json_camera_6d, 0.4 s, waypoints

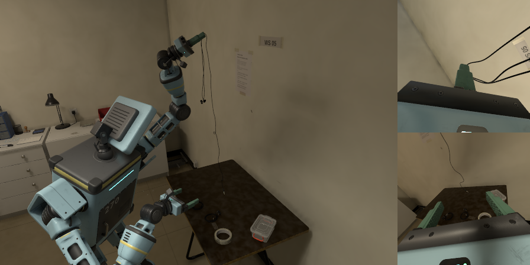R -52 296 1174, 67 -16 72, 73 29 -62, 100. L 16 -435 1134, 86 -45 -25, 30 5 95, 0. Camera 1084, -7 -92 -39
{"right": {"position": [-0.052, 0.296, 1.174], "rotation": [0.109, -0.945, -0.308, 0.734, 0.286, -0.617], "gripper": 0.100}, "left": {"position": [0.016, -0.435, 1.134], "rotation": [0.419, 0.890, -0.178, 0.302, 0.048, 0.952], "gripper": 0.000}}

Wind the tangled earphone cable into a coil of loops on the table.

{"right": {"position": [-0.033, 0.327, 1.224], "rotation": [0.077, -0.962, -0.262, 0.709, 0.238, -0.664], "gripper": 0.100}, "left": {"position": [0.007, -0.406, 1.067], "rotation": [0.319, 0.919, -0.230, 0.455, 0.064, 0.888], "gripper": 0.000}}
